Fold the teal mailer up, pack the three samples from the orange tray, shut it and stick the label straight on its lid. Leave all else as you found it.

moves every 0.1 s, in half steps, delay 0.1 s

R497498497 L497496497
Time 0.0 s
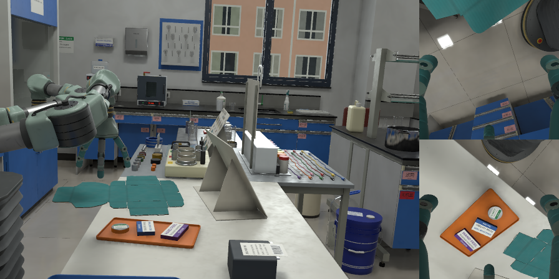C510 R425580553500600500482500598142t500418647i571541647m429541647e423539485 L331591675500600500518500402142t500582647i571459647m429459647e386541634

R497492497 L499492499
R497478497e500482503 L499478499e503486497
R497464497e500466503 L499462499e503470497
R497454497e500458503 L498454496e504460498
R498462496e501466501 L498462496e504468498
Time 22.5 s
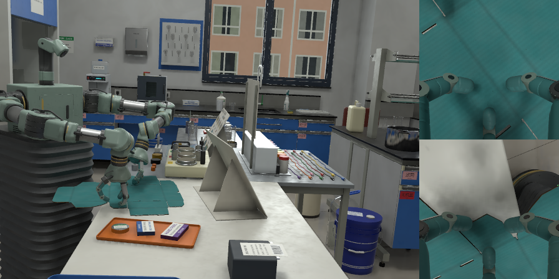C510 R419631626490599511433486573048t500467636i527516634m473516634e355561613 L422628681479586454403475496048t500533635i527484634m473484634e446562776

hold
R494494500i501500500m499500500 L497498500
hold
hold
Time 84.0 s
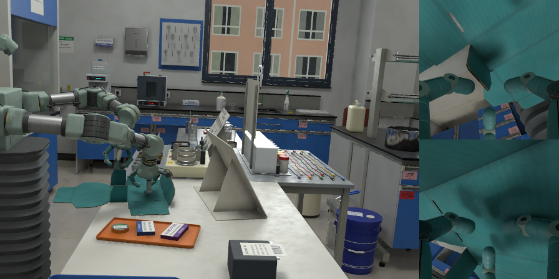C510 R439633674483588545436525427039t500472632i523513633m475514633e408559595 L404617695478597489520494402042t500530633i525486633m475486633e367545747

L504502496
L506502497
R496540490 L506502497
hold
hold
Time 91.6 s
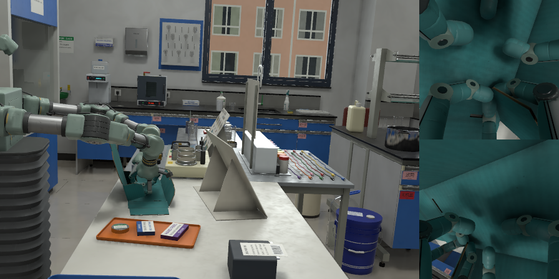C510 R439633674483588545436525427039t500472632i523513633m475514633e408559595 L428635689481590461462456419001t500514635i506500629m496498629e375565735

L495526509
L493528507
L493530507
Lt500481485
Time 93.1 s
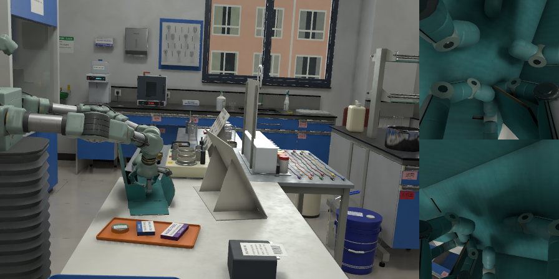C510 R439633674485590542436523426041t500472632i526514635m475514633e408558596 L428636689481590461462457418001t500515635i507503629m497500628e375566734

R495476448465558542500t500505499i497499499m505497498
R495466445460562542500t500509497i483490493m511493494
R495458451461558535500t500513493i473483485m517490489 L492534503
R496460455465548528500t500512494i478487486m515491490
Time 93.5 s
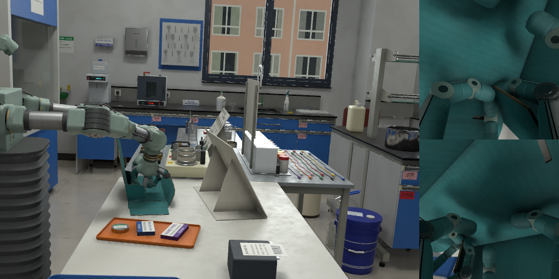C510 R438629665476593528414493450032t500478630i525514633m482510629e408551598 L428637689481590462462457418001t500515635i506503629m496501628e375566734

R498468462471538519500t500498503i500500502m497502505
R498472468475530515500t500495505i505503506m494504507
R498478473479526510500t500499503i500500504m499501505
R498480476483522509500t500502502i499500503m500500503
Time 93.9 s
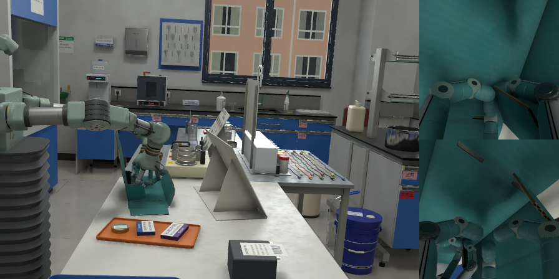C510 R437624658471594519407477472019t500481630i516509629m487507629e408547599 L428637689481590462462457418001t500515635i506503629m496501628e375566734

R497484475485520507500t500504501i498499502
R498484473485518507500t500504502i498499503m501499503
R498484470485516507500t500504501i497498501
R496488466486516506500t500502499i497498498m503498498
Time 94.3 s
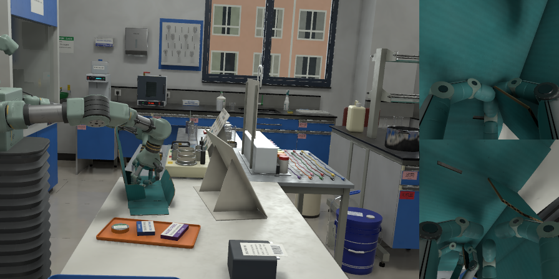C510 R437620653468594513405470488014t500485632i514508633m488507633e407543599 L428637689481590462462457418001t500515635i506503629m496501628e375566734

R493490458486518506500t500507496i490494493m510494493
R492490448483518506500t500504500i496498500m504498500
R492490437483520506500
R489494434483518506500t500502502i499500503m501500503e500492453
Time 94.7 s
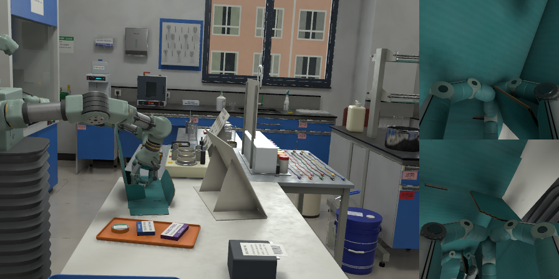C510 R436618645466594508406466501002t500490631i508504630m493504630e408540594 L428637689481590462462457418001t500515635i506503629m496501628e375566734

R490496449487514505500t500504501i497498501m503498501
Rt500505500i496498500m504498500
Rt500503499i497498499m502499499
Rt500503498i496498497m504497497
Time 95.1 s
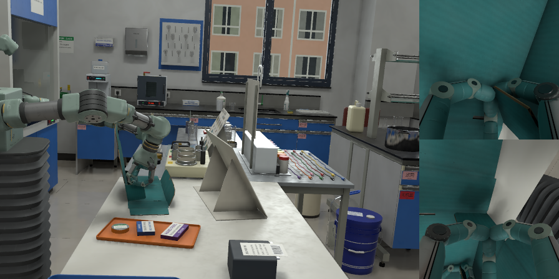C510 R435618637465593505407464511000t500492633i507504633m493504634e408539589 L428637689481590462462457418001t500515635i506503629m496501628e375566735

Ri496497497m505497497
Rt500503498m505497497
hold
R501502501
R503504503
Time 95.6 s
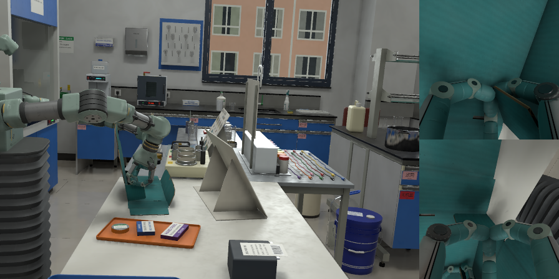C510 R435618637465593504407464511000t500492633i507504633m494504634e408539589 L428637689481590462462457418001t500515635i506503629m496501628e375566735

hold
hold
R501500501
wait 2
R500504506501500499500 Lt500481487i483503489m514506489
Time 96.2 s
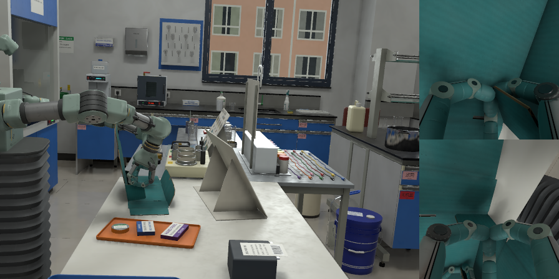C510 R435618638465593504407464511000t500492633i507504633m494504634e408540589 L428637689481590462462457418001t500515635i506503629m496501628e375566735

R500508508501502499500 Lt500484489i486502492m512504492
R502510507 Lt500485490i488501494m510503494
R503510506500502497500 Lt500487491i489500495m508502495
R506508503 Lt500488492i490499497m507501497
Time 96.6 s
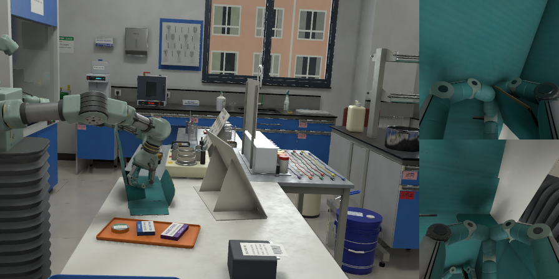C510 R436619638465594505407465511000t500492633i507504633m494504634e408541590 L428637689481590462462457418001t500516635i507503629m496501628e375566735

R506508503 Li491498497m506501497
R509508503 Lt500488493m506500498
R510508504 Lt500489493i492498498
R511508503 Lm505500498
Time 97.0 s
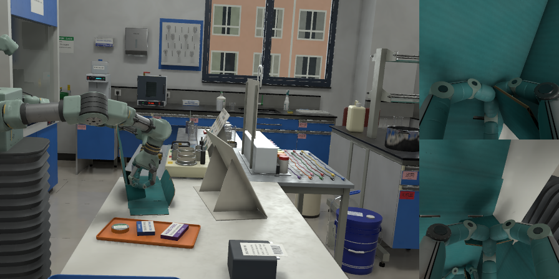C510 R437620639466594505407466511000t500492633i507504634m494504634e408542590 L428637689482590462462457418002t500516635i506503629m496501628e375566734

R509506503 Li493498498
R507504501 Lm505500499
R506504503
R504502501
